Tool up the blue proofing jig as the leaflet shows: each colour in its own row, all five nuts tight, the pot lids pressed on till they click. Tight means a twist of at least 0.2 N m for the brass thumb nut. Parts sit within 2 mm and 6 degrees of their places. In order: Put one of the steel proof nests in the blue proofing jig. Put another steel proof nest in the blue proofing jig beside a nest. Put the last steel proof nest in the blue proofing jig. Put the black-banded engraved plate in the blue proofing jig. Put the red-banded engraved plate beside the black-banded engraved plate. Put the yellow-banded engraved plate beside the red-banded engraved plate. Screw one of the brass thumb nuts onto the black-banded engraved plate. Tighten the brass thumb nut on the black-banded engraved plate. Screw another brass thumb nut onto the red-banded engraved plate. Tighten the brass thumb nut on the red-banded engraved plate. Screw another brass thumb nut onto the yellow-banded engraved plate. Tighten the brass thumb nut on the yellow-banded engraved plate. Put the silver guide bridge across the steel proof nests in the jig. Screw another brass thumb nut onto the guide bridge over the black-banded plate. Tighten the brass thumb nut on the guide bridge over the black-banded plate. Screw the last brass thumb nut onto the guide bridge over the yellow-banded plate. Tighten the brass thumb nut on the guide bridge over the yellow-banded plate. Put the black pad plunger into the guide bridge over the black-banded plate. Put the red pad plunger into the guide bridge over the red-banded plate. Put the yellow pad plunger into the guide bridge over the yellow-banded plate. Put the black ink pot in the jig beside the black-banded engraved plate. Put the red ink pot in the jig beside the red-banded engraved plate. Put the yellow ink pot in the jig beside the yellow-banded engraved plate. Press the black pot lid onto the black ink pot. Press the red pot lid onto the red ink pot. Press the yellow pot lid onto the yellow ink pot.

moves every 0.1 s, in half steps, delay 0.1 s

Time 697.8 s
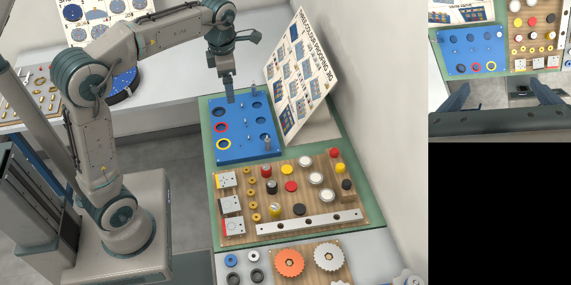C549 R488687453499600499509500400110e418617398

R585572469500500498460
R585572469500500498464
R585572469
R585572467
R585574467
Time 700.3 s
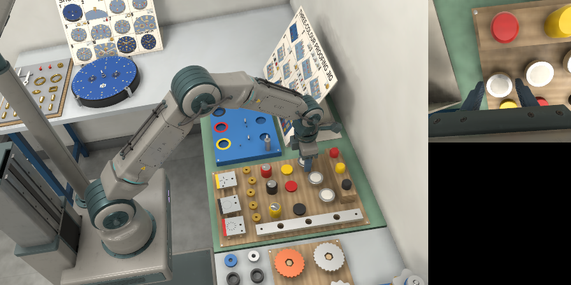C549 R538759438500600500508500400056e469649414

R500498500500500500460
R502500500500500500460
R502500500500500500460
R500500500500500500490
R500500500500500500490
R500500500500500500490
hold
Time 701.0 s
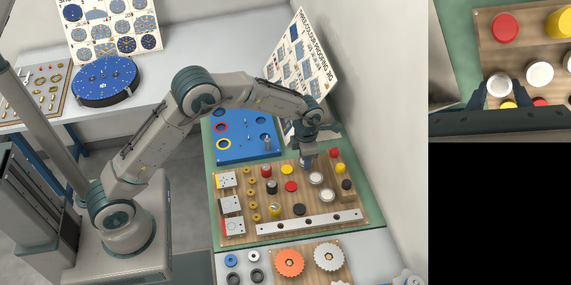C549 R538759438500600500508500400045e469649414

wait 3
R494470499
R484444500
R454442510500502500500
R428462527500508500500
R431478559500514500500
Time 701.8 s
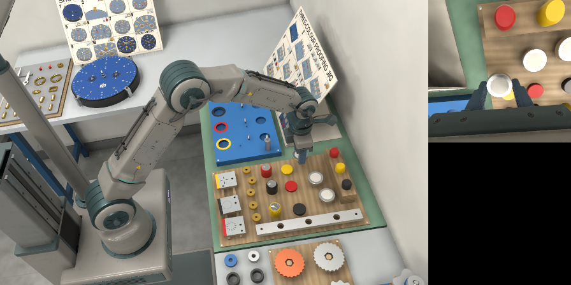C549 R531750439500600500507500400045e464644413

R450484588500520502500
R464488604500522502500
R465488606500524500500e474512559
R465486606500524500500
R465488606500522500500
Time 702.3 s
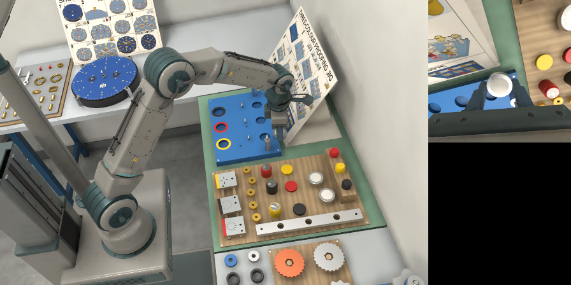C549 R519746463500600500488499401045e455641424

R466492604500522500500
R466494604502522500500
R466502604502518500500
R466512602500514500500
R467522596500510500500
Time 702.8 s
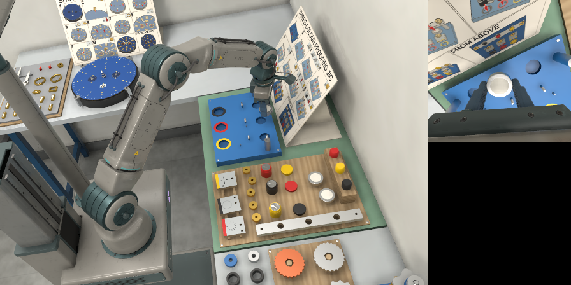C549 R511746490499600499470499405045e450648438

R472528585502508500500
R481526564
R486518541
R493508519
R497502506
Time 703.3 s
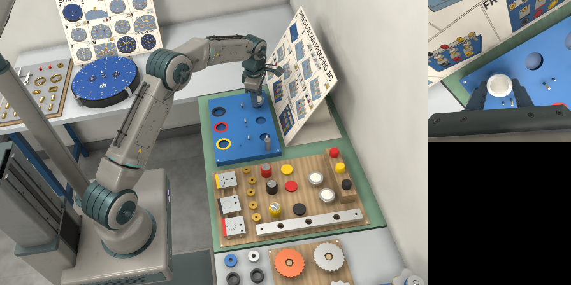C549 R505752507499600500466500406045e449658449

hold
hold
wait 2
R500504498498500500500
R498510498
R498514500
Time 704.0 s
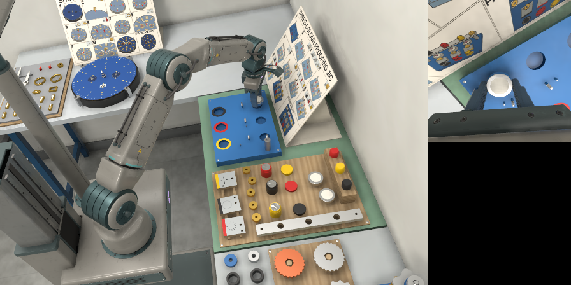C549 R505753507499600499466499406045e449659449

R498512500
R500514500
R500516498
R500510498
R500502500
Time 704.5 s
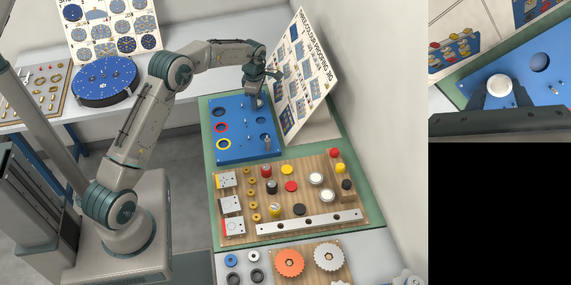C549 R505757507499600499466499406045e449661450

hold
hold
R500502500500500500510
R500502500500500500507
hold
hold
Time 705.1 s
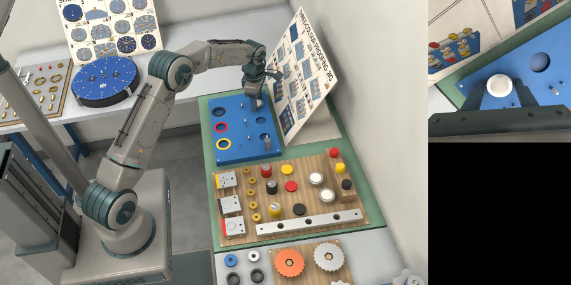C549 R505757507500600499466499406052e449661450

hold
hold
R501466496
R504436486
R516434454500496498500
R531458419500492500500
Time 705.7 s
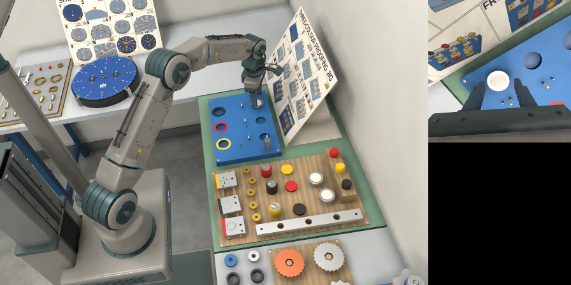C549 R506749506500600499466499406052e448658449

R540478398500492500500
R541488391500492500500
R539494390500490500500
R539494390500490500500
R541494389500490500500
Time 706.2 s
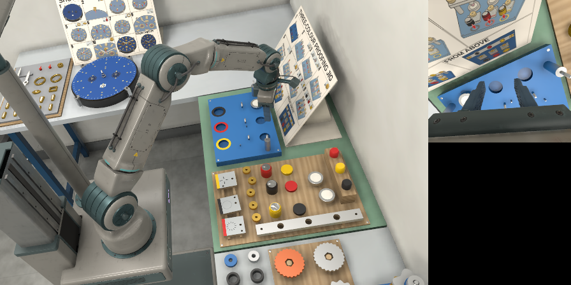C549 R515745479500600500474500403052e451646435

R541492391500490500504
R541494391500492500500
R541494391500492500500
R539494390498492500500
R541492391498490500500
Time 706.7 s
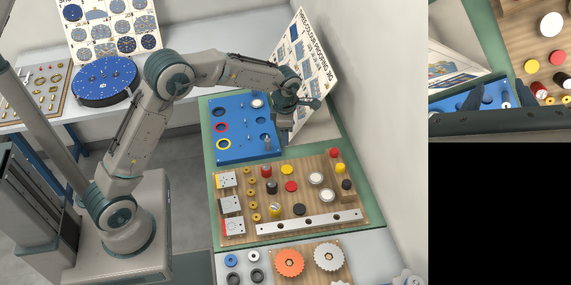C549 R526743450500600500482500402056e455640420

R549494394500492500500
R556498399500494500500
R558514413
R556530433
R540540457
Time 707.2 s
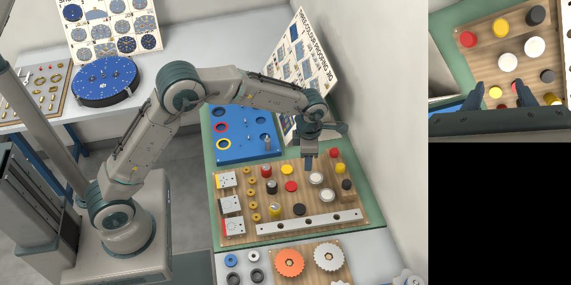C549 R539744425500600500487500401056e462641409

R521536477
R507522493
hold
hold
hold
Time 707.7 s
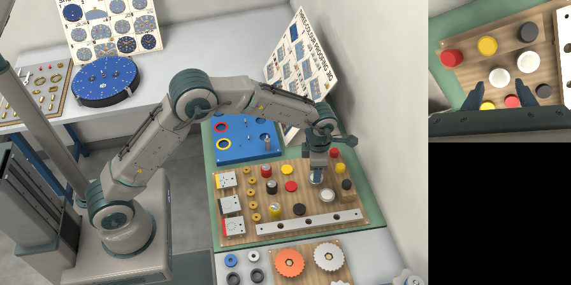C549 R543750421500600500487500401056e468646407

R500522500
R500542500
R500548500500500502500
R502534500
R500520500
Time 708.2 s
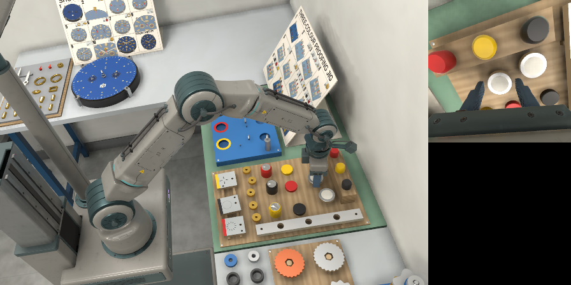C549 R543757421499600500487500401056e471648408

hold
hold
R500498500500500500460
R500500498500500500460
R500500500500500500490
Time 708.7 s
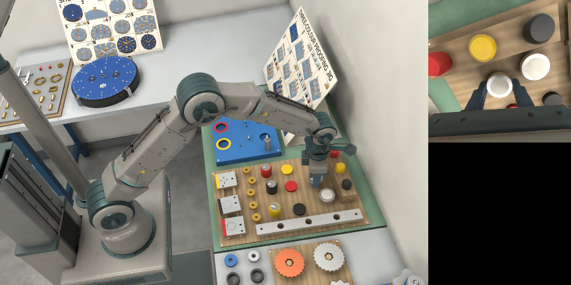C549 R543759421499600500487500401046e472650408

R500500500500500500490
R500500500500500500490
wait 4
R493470509
R481442522
R457440549
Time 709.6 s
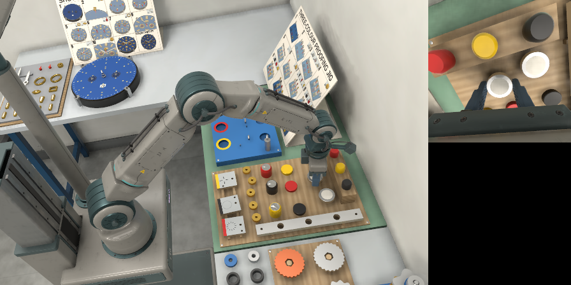C549 R542756422499600500487500401045e471649408

R440462573
R435478592500496500500e452474544
R438482599500494500500
R444486601500492502500
R450486602500492502500
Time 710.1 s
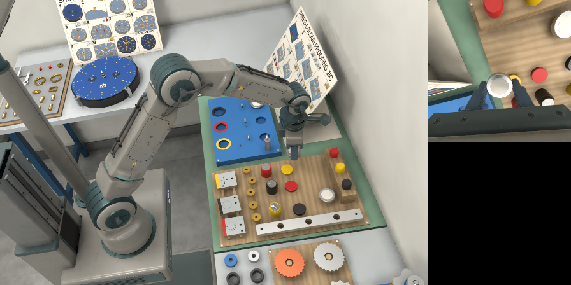C549 R528747443500600500490500401045e459641416

R452486604500492500500
R449488606500490500500
R449496606500490500500
R452504602500492500500
R453518595
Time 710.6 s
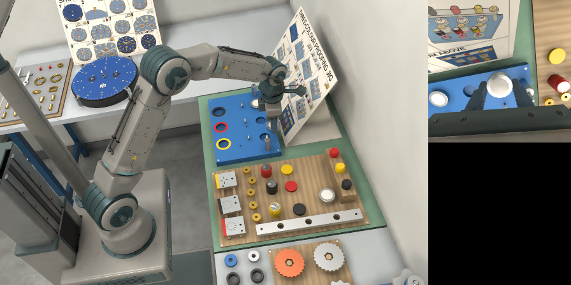C549 R515746470499600499498499400045e452642427

R458528585502498500500
R469532564502498500500
R480524542
R491512519
hold
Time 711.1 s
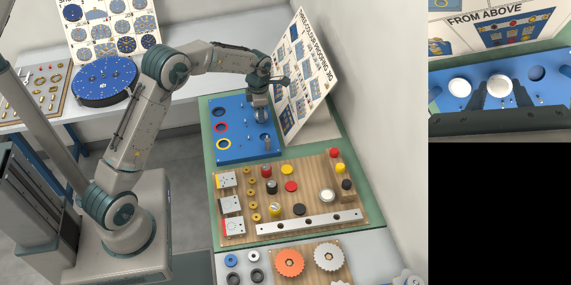C549 R507752487499600499500499400045e450648437

hold
hold
hold
R500504498
R500510498
R498514500
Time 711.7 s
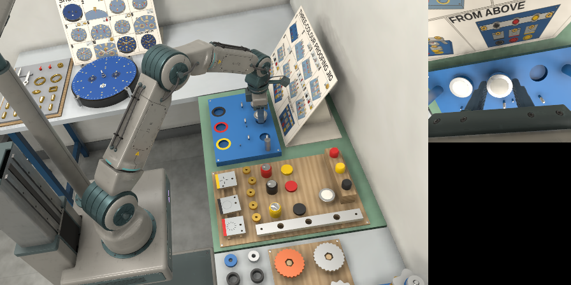C549 R507753487499600500500500400045e450648438

R498512500
R500514500
R500514500
R500510500
hold
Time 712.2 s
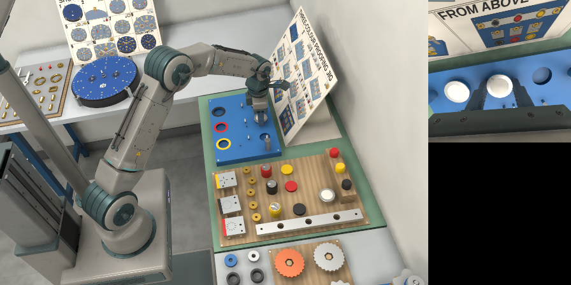C549 R507757487499600500500500400045e451650439

hold
R500502500500500500510
R500502500500500500507
hold
hold
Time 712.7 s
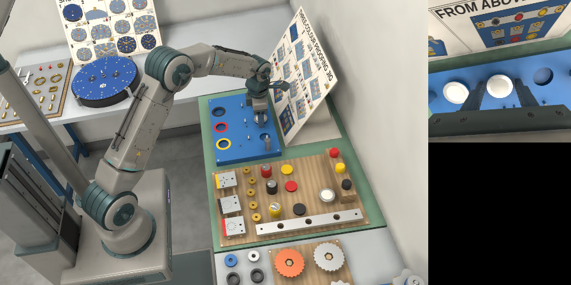C549 R507757487499600500500500400052e452650439

hold
hold
R501468496
R505440491
R519436462
R536458430500498500500
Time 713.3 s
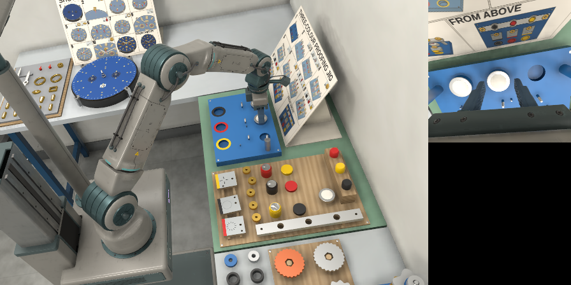C549 R508750486500600500500500400052e450647437

R547480409
R550490402500498500500
R550498402
R550498402500498500500
R550498402
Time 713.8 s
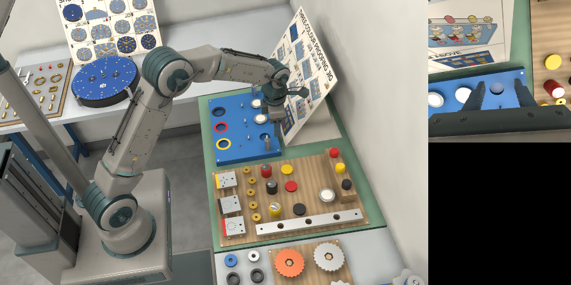C549 R519746462499600500501500400052e454641425

R550496400498498500504
R552496400
R550498402500498500500
R550502402
R550504402500498500500
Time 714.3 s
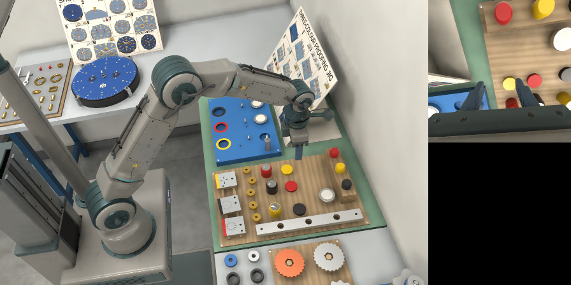C549 R532745437499600500503500400056e460640413

R552508402
R549512404
R547516409
R541518419500500498500
R531516438
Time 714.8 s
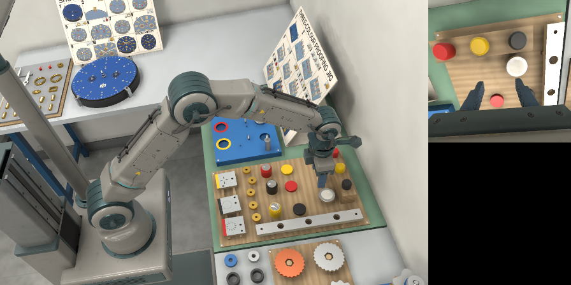C549 R545748412499600500504500400056e468644403

R520512456
R511506479
hold
hold
hold
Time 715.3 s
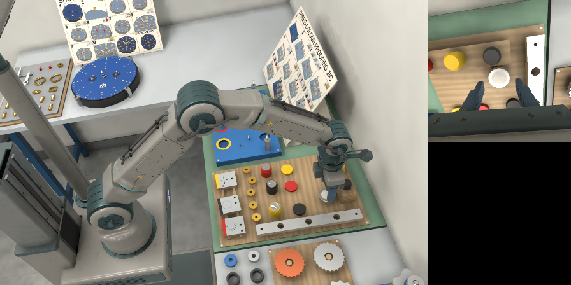C549 R548750404500600500504500400056e472647398

hold
R500522500
R500542500
R500548500
R500536500
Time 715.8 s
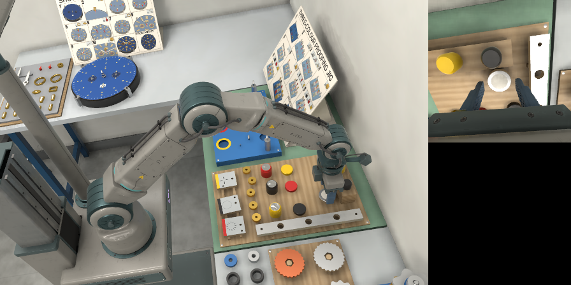C549 R548756404500600500504500400056e474649398

R500518500
R500508500
hold
R500500500500500500460
R500498500500500500460
